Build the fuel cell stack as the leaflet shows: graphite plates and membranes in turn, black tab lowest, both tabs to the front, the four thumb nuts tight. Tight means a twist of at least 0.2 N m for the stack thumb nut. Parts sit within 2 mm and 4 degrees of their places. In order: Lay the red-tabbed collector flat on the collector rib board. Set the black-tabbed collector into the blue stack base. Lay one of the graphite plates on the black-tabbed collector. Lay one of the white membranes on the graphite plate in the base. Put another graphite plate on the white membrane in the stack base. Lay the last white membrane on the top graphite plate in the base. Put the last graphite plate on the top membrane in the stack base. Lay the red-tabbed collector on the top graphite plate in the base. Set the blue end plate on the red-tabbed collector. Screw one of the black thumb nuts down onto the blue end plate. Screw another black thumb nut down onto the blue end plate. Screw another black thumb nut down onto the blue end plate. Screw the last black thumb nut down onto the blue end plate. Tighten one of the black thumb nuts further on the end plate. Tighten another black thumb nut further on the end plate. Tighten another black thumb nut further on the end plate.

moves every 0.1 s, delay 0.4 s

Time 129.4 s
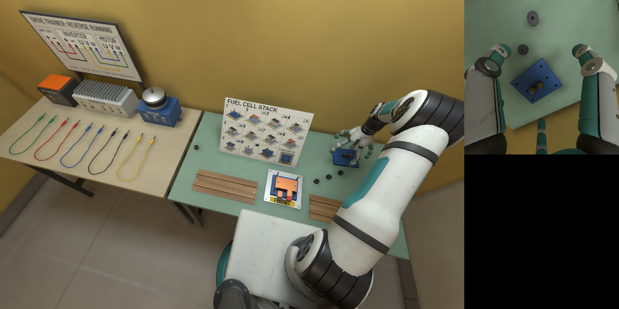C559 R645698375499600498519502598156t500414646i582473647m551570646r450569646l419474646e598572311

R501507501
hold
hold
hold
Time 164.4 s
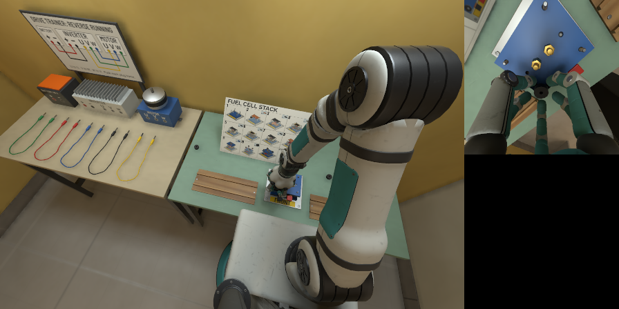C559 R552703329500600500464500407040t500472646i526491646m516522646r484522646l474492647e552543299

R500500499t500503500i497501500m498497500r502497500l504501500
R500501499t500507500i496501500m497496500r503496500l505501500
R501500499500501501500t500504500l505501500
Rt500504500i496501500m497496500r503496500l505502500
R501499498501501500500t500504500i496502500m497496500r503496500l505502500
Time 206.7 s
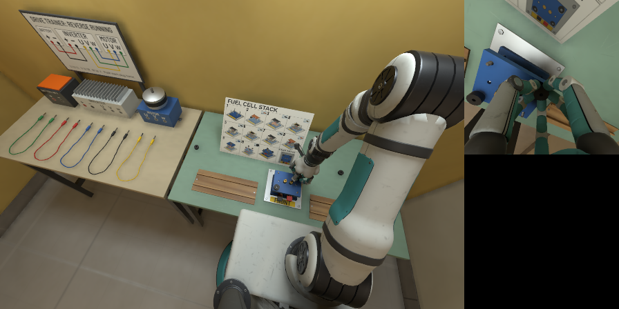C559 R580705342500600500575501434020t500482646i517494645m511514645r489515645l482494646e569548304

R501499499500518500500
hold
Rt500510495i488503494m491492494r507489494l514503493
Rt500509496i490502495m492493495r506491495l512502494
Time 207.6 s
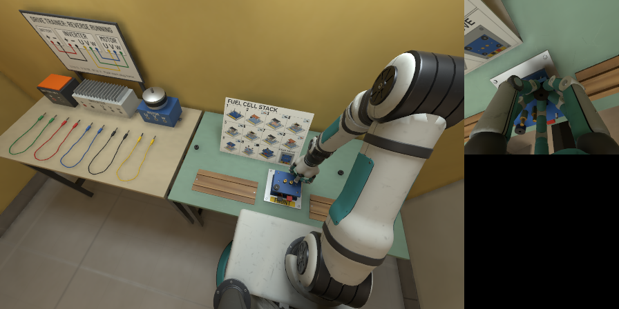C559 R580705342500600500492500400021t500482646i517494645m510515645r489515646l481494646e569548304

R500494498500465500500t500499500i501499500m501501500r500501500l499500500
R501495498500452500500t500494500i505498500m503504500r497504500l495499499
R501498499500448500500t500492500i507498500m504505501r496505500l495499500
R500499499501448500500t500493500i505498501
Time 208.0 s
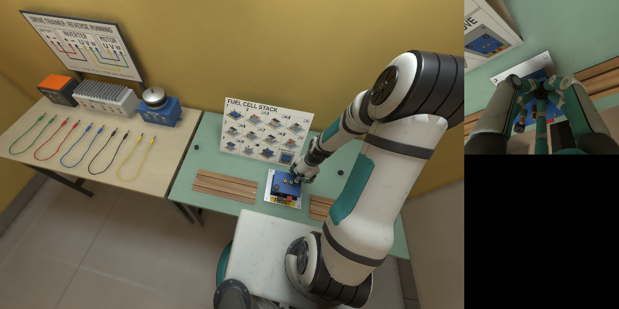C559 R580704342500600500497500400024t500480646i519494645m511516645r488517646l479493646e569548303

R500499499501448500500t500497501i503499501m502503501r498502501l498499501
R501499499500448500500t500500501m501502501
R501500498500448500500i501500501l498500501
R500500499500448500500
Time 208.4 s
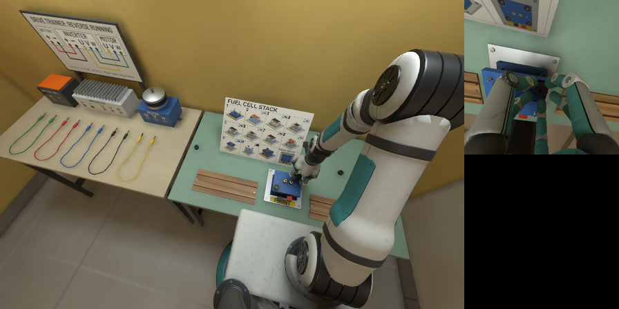C559 R580703342500600500554500416032t500475646i522493645m514519645r486520646l476492645e568547302

R500499499500448500500
R500499499500447500500
R501499499500448500500
R501499499500448500500
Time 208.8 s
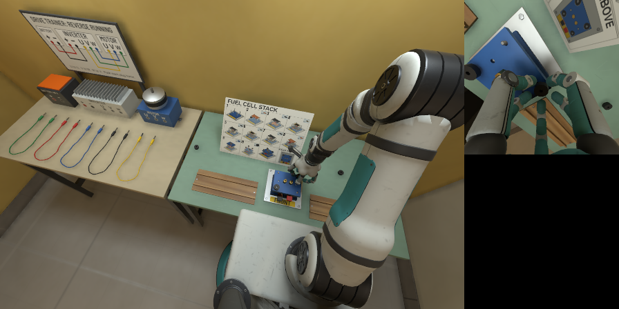C559 R580703342500600500599500487038t500472647i526492646m515522646r484522647l474491646e568547302

R501499499500448500500
R500499499500448500500
R500499499500448500500
R500499499500448500500
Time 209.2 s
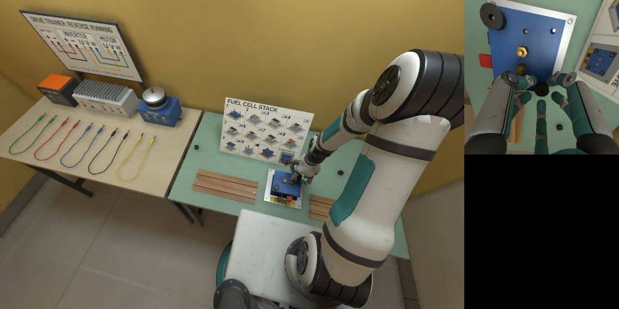C559 R580703342500600500580500560038t500473647i526492647m515522646r484522647l474492647e568547302

R501500499500448500500
R501500499500448500500
R501499499500448500500
R500499498500447500500
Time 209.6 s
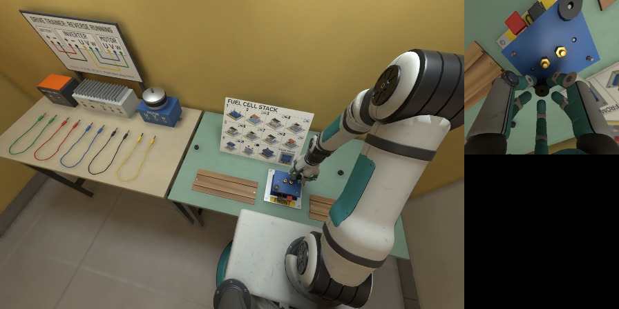C559 R580702342500600500524500597038t500473647i526492647m515522646r484522647l474492647e568547302

R500499499500447500500
R500499499500448500500
R501499499500448500500
R501499499500448500500
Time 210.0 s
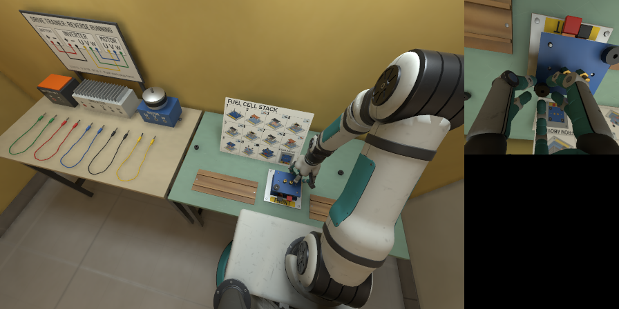C559 R580703342500600500441500581038t500473647i525492647m515522646r484522647l474492647e568547302

R501500499501448500500
R500500498501448500500
R500500498500448500500
R500502499500448500500
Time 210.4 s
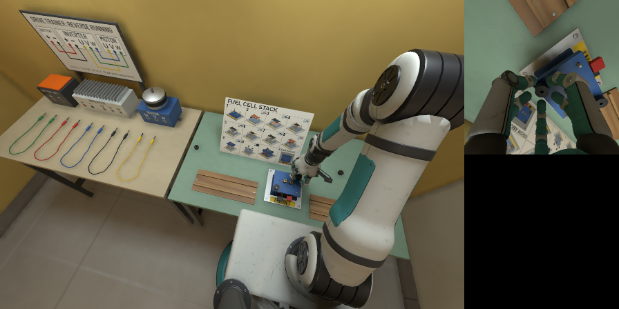C559 R580702342500600500401500516038t500473647i526492647m515522646r484522647l474492647e568547302

R501503499500454500500
R501502499500473500500
hold
hold
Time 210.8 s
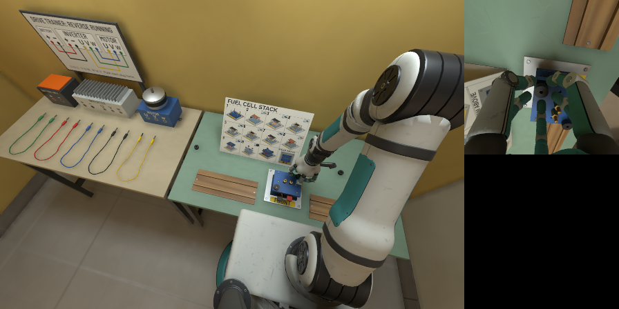C559 R580703342500600500413500450038t500473647i526492647m515522646r484522647l474492647e568547302

R500500499t500501500i499500500r501500500l501500500
R500501499500501500500t500504500i496501500m498497500r503497500l504501500
R501501499500502500500t500505500i495501500m498496500r503496500l505502500
Rt500505500i495502500m498496500r503496500l505502500
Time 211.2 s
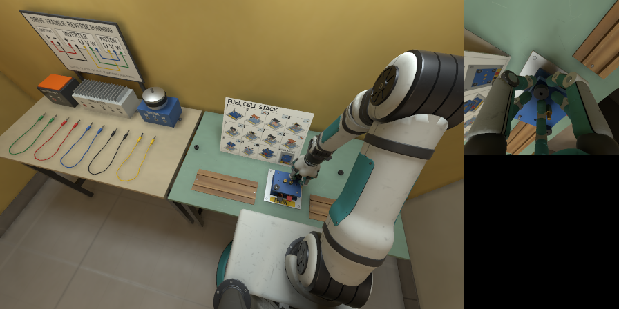C559 R580704342500600500442500418038t500473647i526492647m515522646r484522647l474492647e569547303

R501500499500503500500t500505500i495502500m497496500r503496500l505502500
R500500499500507500500t500502500i498501500m499498500r501498500l502501500
R500500499500524500500t500505497i492503496m495494496r505493496l508503496
R501500499500542500500t500511494i484505490m491487491r510486490l516505490
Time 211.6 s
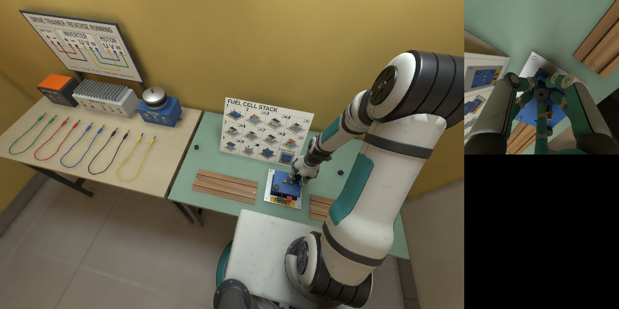C559 R580704342500600500441500419031t500477647i522493647m514519646r486519647l478493647e569548304

R501500499500550500500t500512493i482506489m490486490r511484489l519505489
R501499499501552500500t500514492i479507486m488484488r513482486l522505486
R501498499501552500500t500515491i477508484m486482486r514480485l524505484
R501498499500552500500i476508484m485482485r514480484l525505484
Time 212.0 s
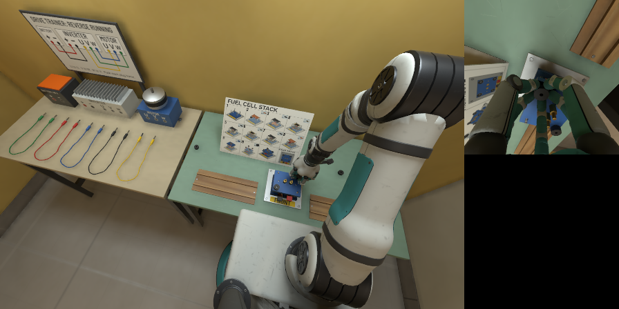C559 R580705342500600500423500437022t500481645i518494646m511515645r488516646l481495646e569548304

R501498499500552500500t500515491
R501498499500552500500i476507484
R501498499500552500500
R502498499500552500500
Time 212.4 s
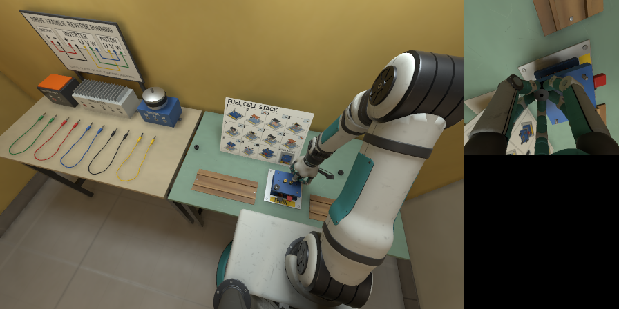C559 R580705342500600500400500508020t500483645i517495645m511514644r489515645l482496645e569548304

R502498499500552500500l525504484
R502498499500552500500
R502498499500552500500
R502498499501552500500
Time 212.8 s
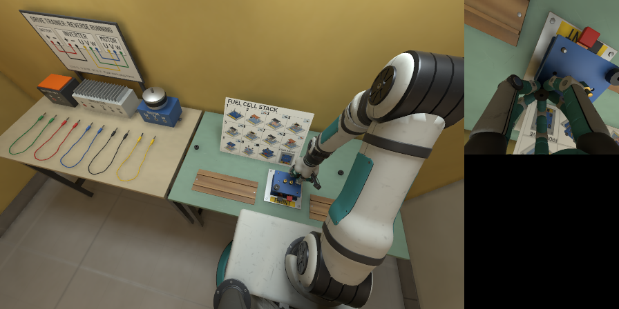C559 R580705342500600500435500576020t500483645i517495645m511514644r490515645l482496645e569548304

R502498499501552500500
R502498499500552500500
R502498499500552500500t500516490i475507483m483483485
R502498498500552500500
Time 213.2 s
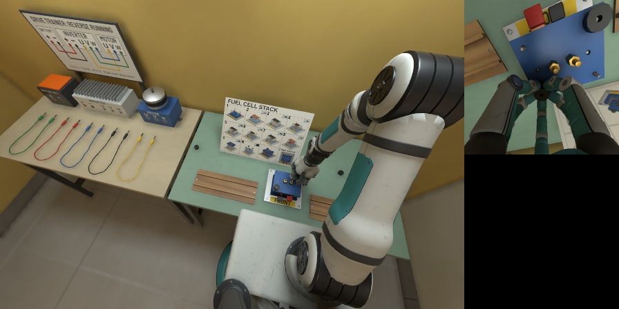C559 R580705342500600500506500600019t500483645i517495645m511513644r490515645l482496645e569548304

R502498498500552500500
R502498498500552500500
R501498498500552500500
R501498498500552500500
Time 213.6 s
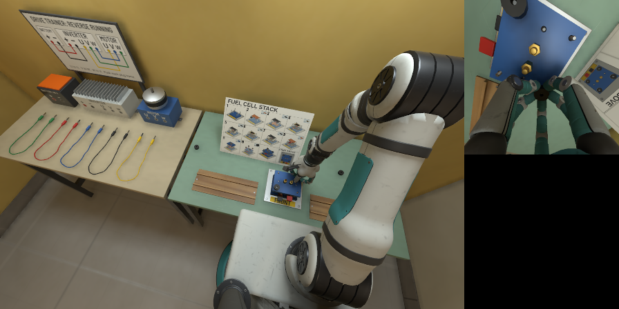C559 R580705342500600500574500567019t500482645i517495645m511513644r490515645l482496645e569548304

R501498498500552500500
R501498498500552500500
R501498498500552500500
R501498498500552500500i475506483m484484485r514481485l526503483
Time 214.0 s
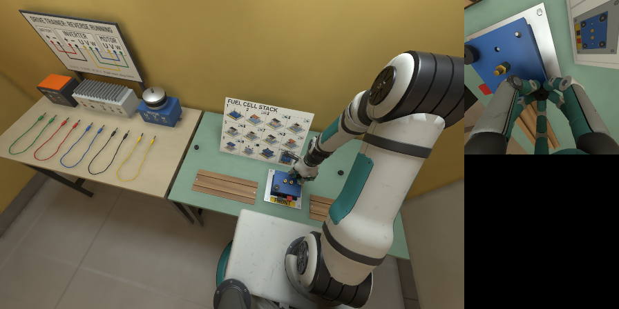C559 R580705342500600500600500496019t500482645i517495645m511513644r490514645l482495645e569548304

R501498498500552500500
R501498498500552500500
R501498499500552500500
R501498499500539500500
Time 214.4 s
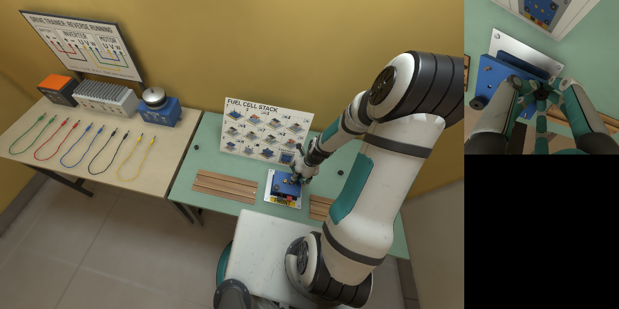C559 R580705342499600500569501427019t500482645i517495645m511513644r489514645l482495645e569548304

R501498499500518500500
Rt500514491i478505486m486487488r513485488l523503486
Rt500511494i482504490m489490492r511488492l519502490
Ri483504490r510488492l518502490
